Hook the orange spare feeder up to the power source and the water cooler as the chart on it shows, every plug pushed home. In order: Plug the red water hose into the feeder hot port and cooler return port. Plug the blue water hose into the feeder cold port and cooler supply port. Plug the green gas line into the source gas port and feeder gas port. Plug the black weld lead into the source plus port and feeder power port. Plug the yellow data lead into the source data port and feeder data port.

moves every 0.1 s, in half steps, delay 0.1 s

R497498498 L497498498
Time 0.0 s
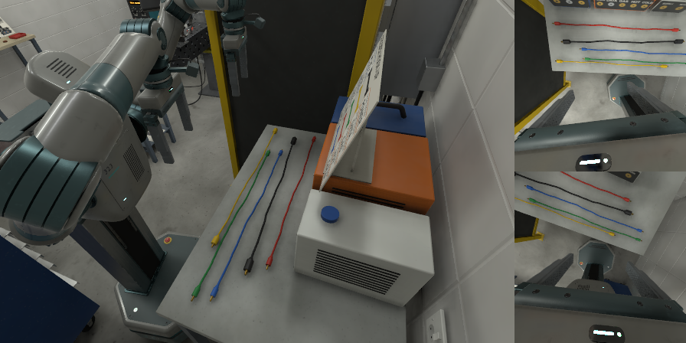C544 R445605385500600500483500401128e433553302 L483605466500600500483500401128e425552526

B500505494
B500518481
B500533465
B501543454
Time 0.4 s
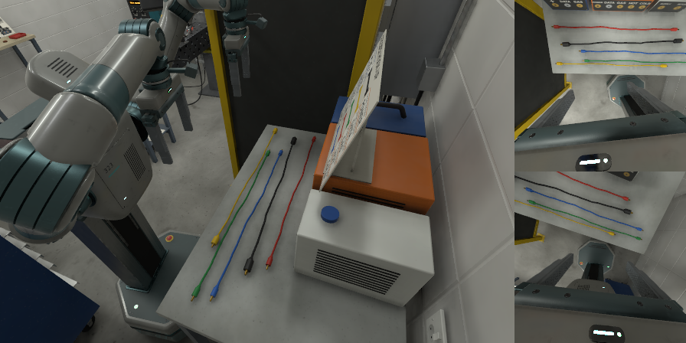C544 R445605384500600500479500402128e431553303 L485604464500600500479500402128e428552528

B501545452
B501540458
B501527471
B501510487
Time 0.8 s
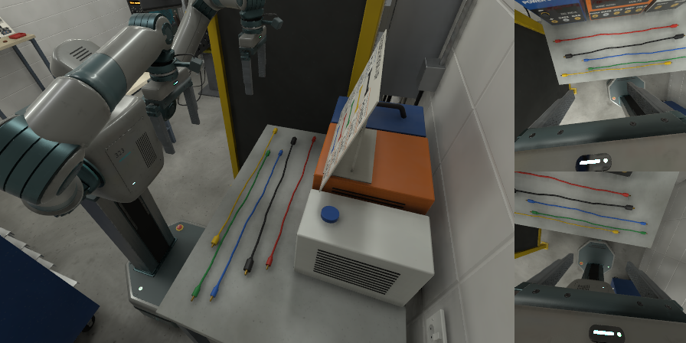C544 R447605394500600499467499406128e421553312 L497605467500600499467499406128e449552535

hold
hold
hold
hold
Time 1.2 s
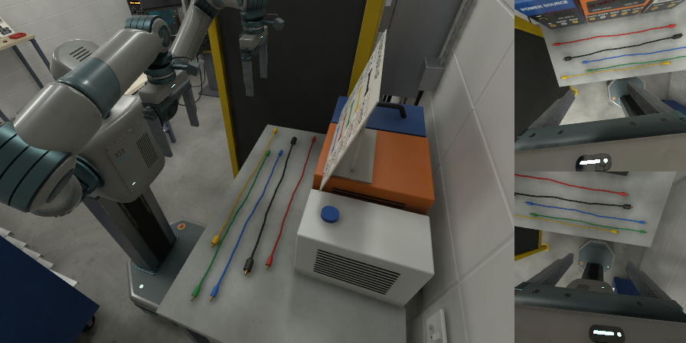C544 R445605390500600500465500406128e419553312 L497604463500600500465500406128e452551534

hold
hold
hold
hold
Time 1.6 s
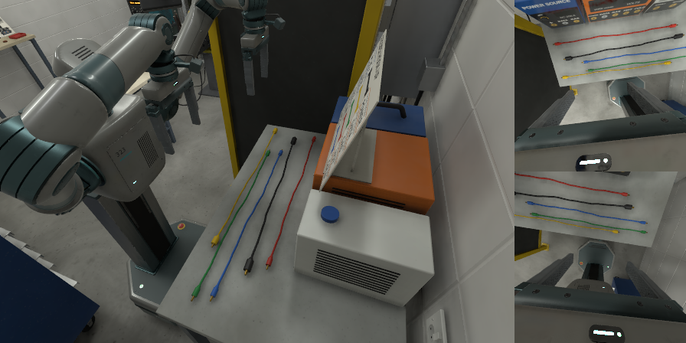C544 R446605393500600500466500406128e419553313 L498605465500600500465500406128e452552535

hold
hold
hold
hold
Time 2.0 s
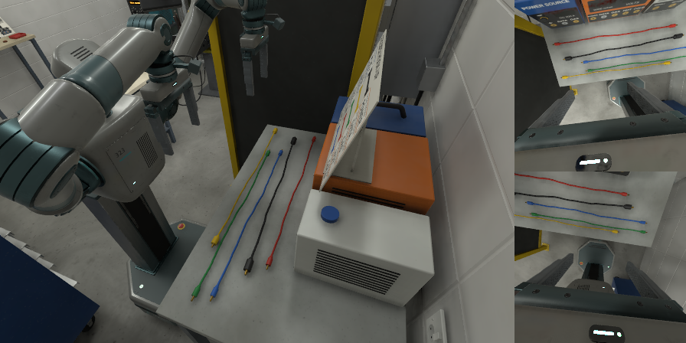C544 R446605392500600500466500406128e419553313 L498605465500600500465500406128e452552535

L497498500
L498496503501498498500
L500496513501496498500
L503498522501492496500
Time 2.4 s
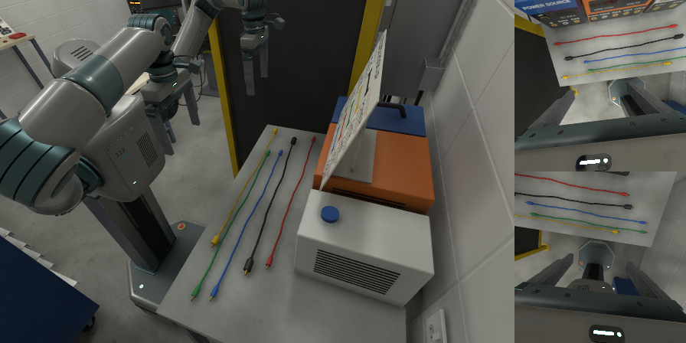C544 R446605392500600500466500406128e419553313 L498605465500600500466500406128e452552535

L506498532501490496500
L507498540502488494500e480502520
L507496548502486494500e476502522
L507498555503482492500e473506527
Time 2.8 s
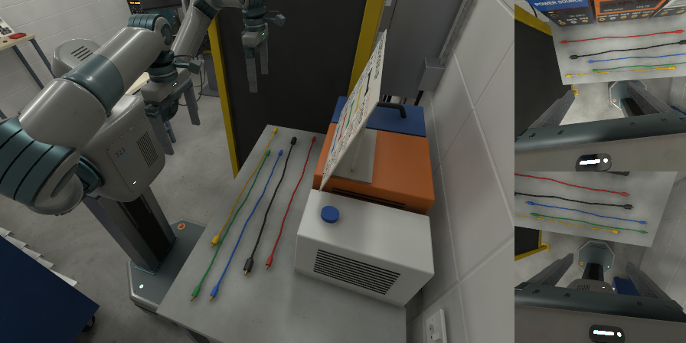C544 R446605392500600500466500406128e419553313 L500605472503600501472501404128e450553539

L508500563503480492500e472512531
L510502570502478491500e468514536
L508502576502476491500e466518539
L506506582502476491500e465522544
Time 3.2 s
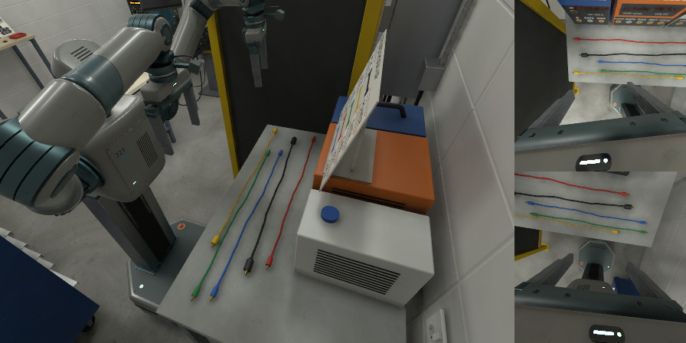C544 R446605392500600500466500406128e419553313 L502605483508600502485503401128e444555545

L506510586502474491500e463526543
L505514591502472491500e464530545
L502518594502472491500e463534547
L500524594502472491500e463538547
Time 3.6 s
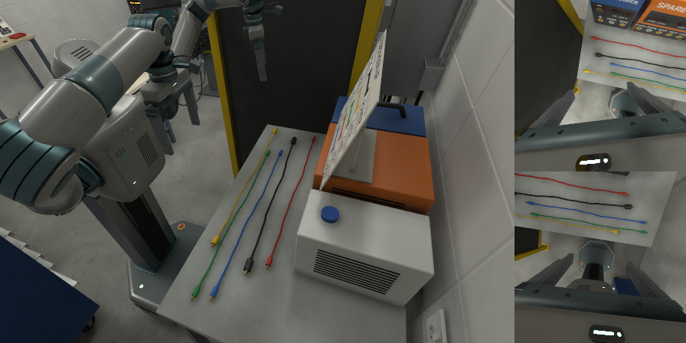C544 R446605392500600500466500406128e419553313 L503608500512599504502504400128e437560554

L498530593500472493500e465544547
L498536590499470494500e469550545
L497542588501472496500e472554544
L497548585501472496500e473560543
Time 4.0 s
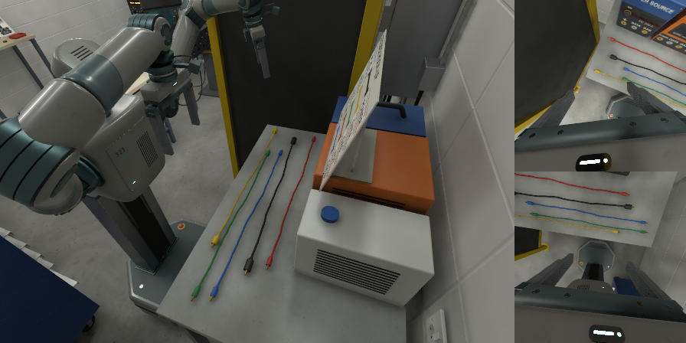C544 R446605392500600500466500406128e419553313 L504614517516599505520502402128e430568563

L496554579501474496500e477564541
L496560572500474497500e481566538
L498564563500476497500e489568534
L501568553500478497500e495570531
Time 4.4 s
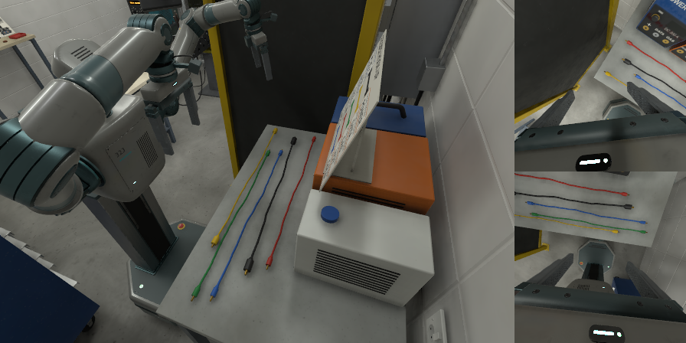C544 R446605392500600500466500406128e419553313 L504624531517598507536501407128e425581571

L505570544500480497500e503574527
L508570533500482497500e509574522
L509570524501484498500e514574518
L514568515501486498500e523572512
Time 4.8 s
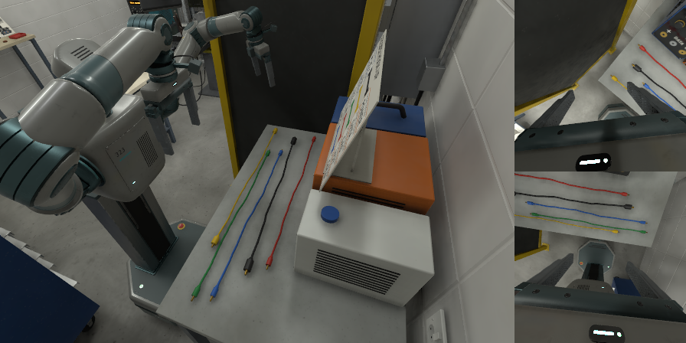C544 R446605392500600500466500406128e419553313 L505637539518598508547499412128e424594576

L518566506501488498500e528570509
L521562496502490497500e535568503
L524558488502492497500e537564500
L526552482504494495500e540562497
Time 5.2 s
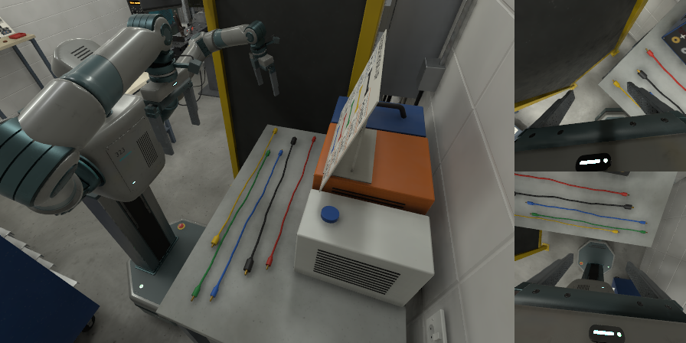C544 R446605392500600500466500406128e419553313 L509650540518598510553498415128e428606578

L529546477504494495500e545558493
L531540471505496494500e544548491
L532534467506498492500e550540487
L532528464506498492500
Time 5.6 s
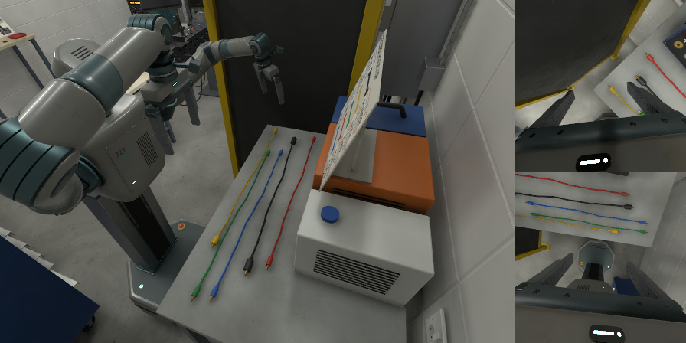C544 R446605392500600500466500406128e419553313 L515658536521597512556499417128e435616577

L532522464506500492500
L531516461506500492500
L531512461507500490500
Re505502504 L530506463507500490500e544514478
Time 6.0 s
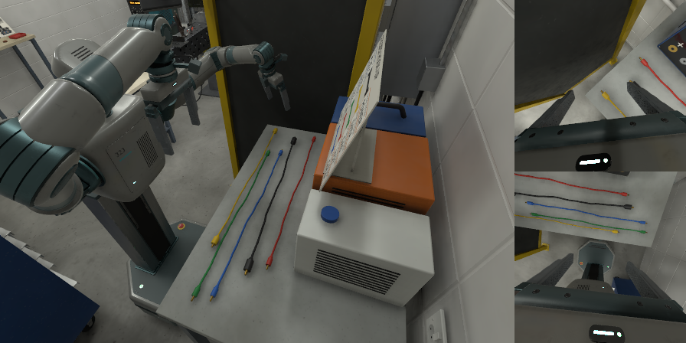C544 R446605392500600500466500406128e419553313 L521663529525595516557499417128e443622574

L528502466507502490500e540506480
L528496466508502489500e538502479
Re504502501 L526494465508502489500e538500479
L523494469507502490500e533502479
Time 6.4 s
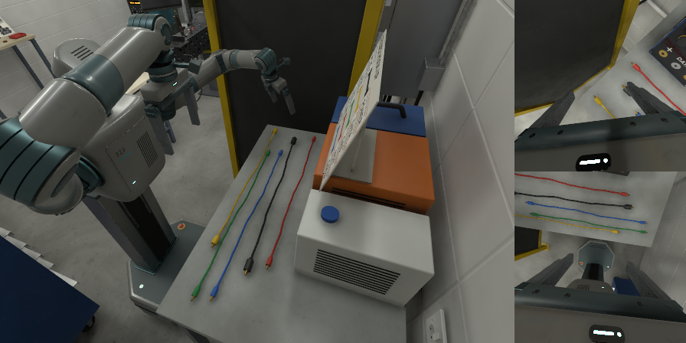C544 R446605392500600500466500406128e419553313 L527664523531593521556500417128e451624571

L520492473506502492500e530500483
Re504502501 L518492476506502492500e526496485
L514490478503500492500
L512490481503500492500
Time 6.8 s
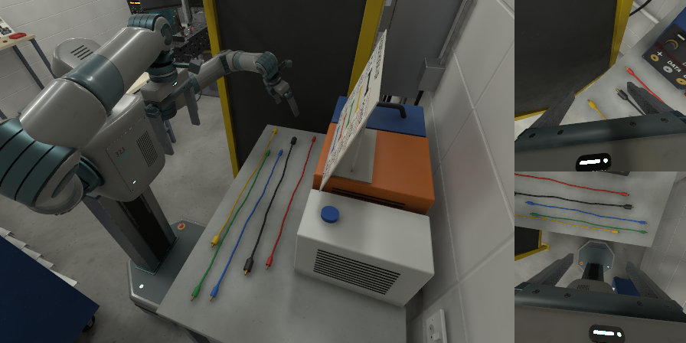C544 R446605392500600500466500406128e420553313 L531663519536590524555500417128e456624568

L508490486504500495500
L506494489502502497500
L503496492502502497500
L501496496
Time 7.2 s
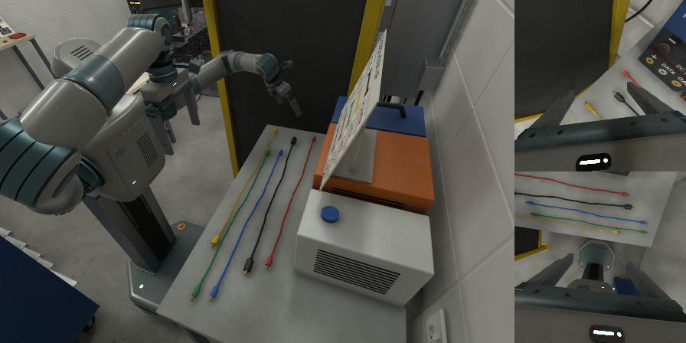C544 R446605392500600500466500406128e420553313 L533662516539589525555500416128e459624566

hold
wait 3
L496496499
L494494498
hold
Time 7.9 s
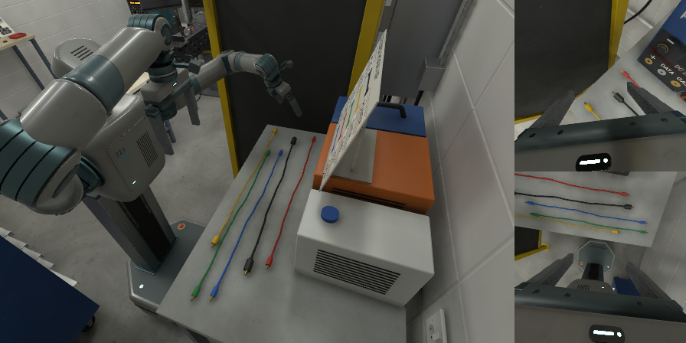C544 R446605392500600500466500406128e420553313 L533662516539588526555500416128e459624566

hold
hold
R510506490500506497495 L502498497500498500492
R524514481498512496484 L506498495500494500477
R542526467496522492500e498510489 L512500491500490500500e522496484
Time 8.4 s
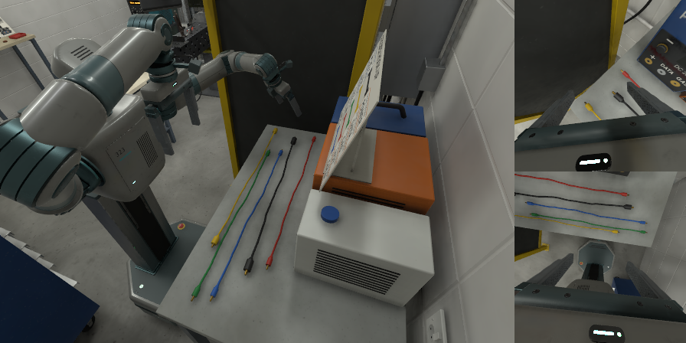C544 R447605392500600500465500406128e420553313 L533661516539588526555500416120e459624566

R555536459496528489488e498512486 L516500489500488500485
R567544453494534488500e501514486 L520500487500486500500
R574550448492538487489e508516489 L522502487501484498487
R576554444491542486500e510516493 L525504486501482498500
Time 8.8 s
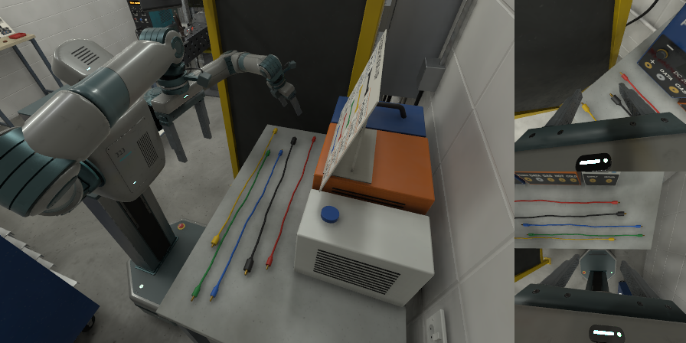C544 R456611385505600497450500413100e419555310 L536662514537588528561500420090e464623563

R573556445491542486489e514516495 L525506486501482498490
R569556447490542487500e517514500 L525506486498482499500
R567556447488542489490e522514507 L525508486498484499490
R565558449488542489500 L525510486498484499500
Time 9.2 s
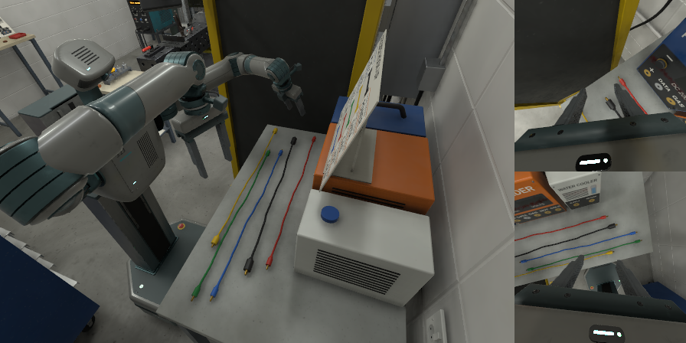C544 R470621376510599489429499429078e421558309 L541663512534588532569500428067e470624557

R563560449488542489492 L525512486501484498493
R559560451487542490500 L525512486501482498500
R555562453487542490492 L526514485501482498494
R552562454488542493500 L525514486500482500500
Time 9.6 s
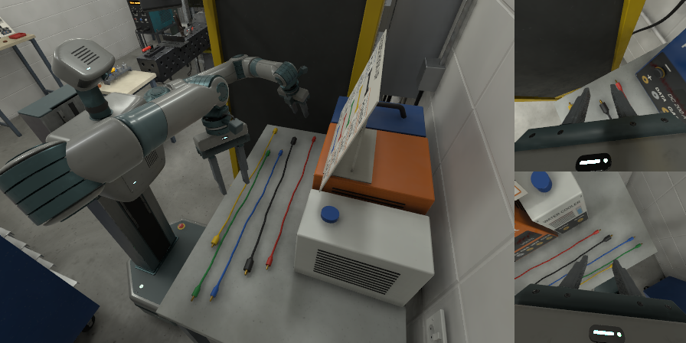C544 R482632367511597478413499451060e426561311 L546666510531588536576499435050e476625552

R548566456488542493493e540524527 L524516485498484499495
R545566456486542495500 L525516486500484497500
R539568457486542495494 L524518485500484497496
R537570457488542496500 L525520486501482498500
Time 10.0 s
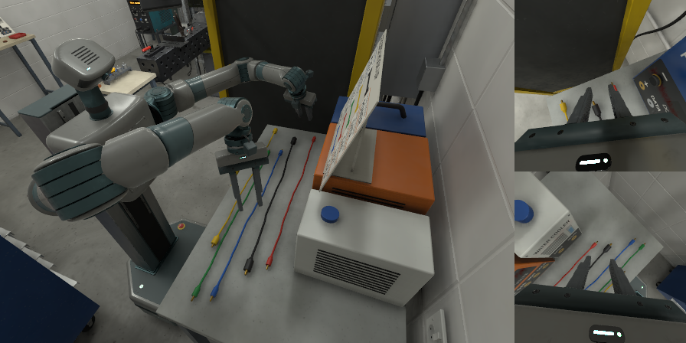C544 R492644359507594468403499476045e433565315 L551669507527588538583499444039e481626547

R533574459490542497495 L526522485500482500497e530500463
R529578461488542499500 L526524485500482500500
R525582463488542499497 L525526486500484497500
R519584467488542499500e547556530 L522530487500484497500
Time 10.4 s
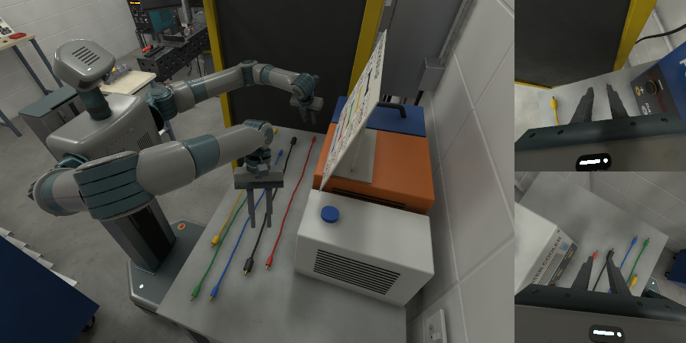C544 R499658351498592460400499503034e441573320 L556674505522588541589499454032e486627541

R513586470490540500500e545558526 L521532488498486499500
R508584476492534501500e541560523 L517530488500488500500
R503576480494526501500e534558515 L512526491500492500500
R500560487497516500500e523546509 L505520494
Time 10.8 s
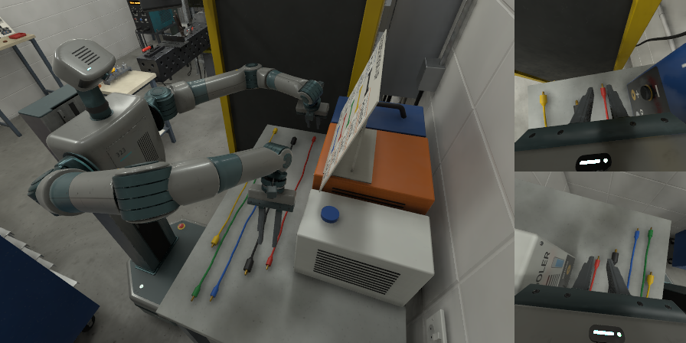C544 R502674346487589456404500528031e449583324 L561680503519588543593499463032e489628535

R498540493498508499500 L501512498
R497520498 L498504499
R496508499
hold
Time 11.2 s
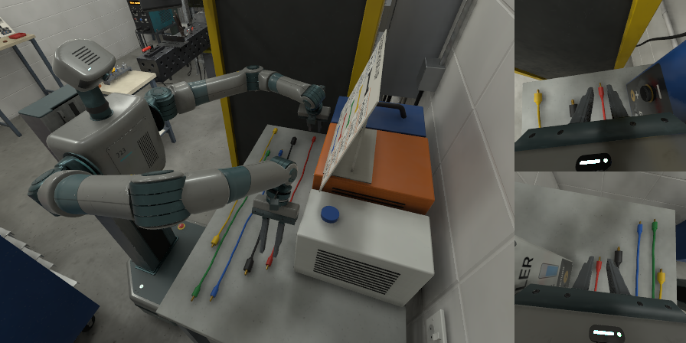C544 R502683344483588456406500535031e452589325 L562683502518588543593499464032e490630534

hold
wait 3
R496496499
hold
R496496499500502500500
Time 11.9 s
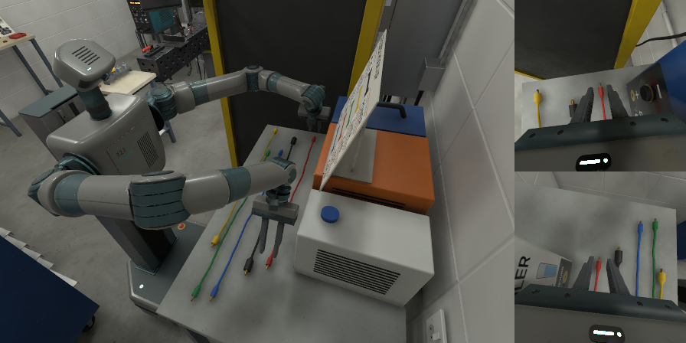C544 R502683344484588456406500535031e452589325 L562683502518588543593499464032e490630534

hold
hold
hold
R497512500500500500497 L497510500501498498497
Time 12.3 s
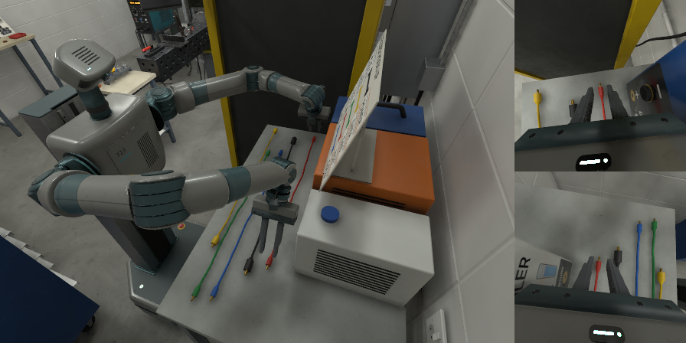C544 R502683344483588456407500536031e451589325 L562683502518588543593499464032e490630534

R498526503 L498526503
R498546503 L499546504
R500556503501498498500 L499556504
R502558501 L498556503
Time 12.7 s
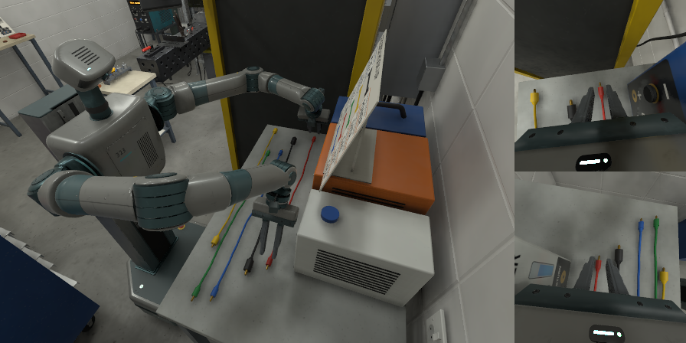C544 R502687345483588456407500536028e453592326 L562687503518588544594498465029e490632534

R500550500 L497548500
R498538499 L497534498
R498526499 L497522498
R498512499 L498510499
